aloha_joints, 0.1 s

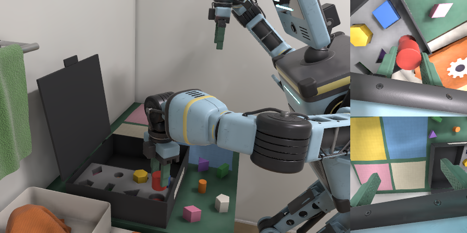R joints 161 32 -90 94 -50 109 -111, 406 -149 443, 0 0 -100, 0 100 0, 110. L joints 129 42 -104 90 98 -84 82, 561 253 136, 0 1 -100, -58 82 1, 41. Torso joints 397. Base. Camera 509 960 629, 3 -92 -40, -100 -6 6
[2.251, 0.728, -1.819, 1.563, 1.717, -1.469, 1.424, 0.37, 2.810, 0.567, -1.568, 1.644, -0.876, 1.904, -1.941, 1.00, 0.397, 0.000, 0.000, 0.000]

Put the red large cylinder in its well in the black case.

[2.245, 0.720, -1.818, 1.535, 1.715, -1.469, 1.410, 0.25, 2.810, 0.567, -1.568, 1.644, -0.875, 1.904, -1.941, 1.00, 0.397, 0.000, 0.000, 0.000]
